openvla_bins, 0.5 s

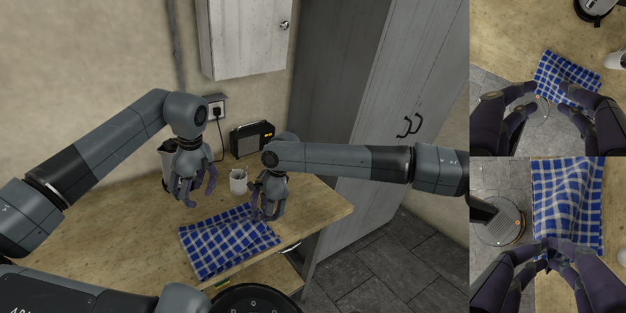R 96 201 791, -17 86 48, -45 -50 74, 0, tips 22 -5 176, 22 7 177, -22 9 177, -22 -10 177. L -116 109 681, -4 79 62, 61 -47 64, 38, tips 22 29 176, 22 -28 176, -22 -28 175, -22 28 176. Camera 748, -2 -82 -57

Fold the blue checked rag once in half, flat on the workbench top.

128 128 128 128 128 128 0 128 128 128 128 128 128 128 128 128 128 128 128 128 128 128 128 128 128 65 128 128 128 128 128 128 128 128 128 128 128 128
